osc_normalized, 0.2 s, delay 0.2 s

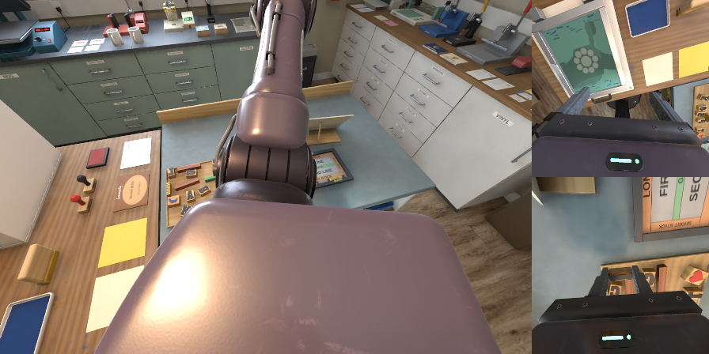R 98 -704 932, 0 0 -100, -33 94 0, 41. L 508 70 1171, 0 0 -100, 0 -100 0, 110. Base. Head -85 53. Camera 62 -77 1559, 5 -59 -80, -100 -9 0

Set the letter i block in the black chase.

[-0.323, -0.016, -0.003, -0.002, 0.002, 0.012, 0.36, 0.000, 0.000, 0.000, 0.000, 0.000, 0.000, -1.00, 0.000, 0.000, 0.000, 0.000, 0.000]
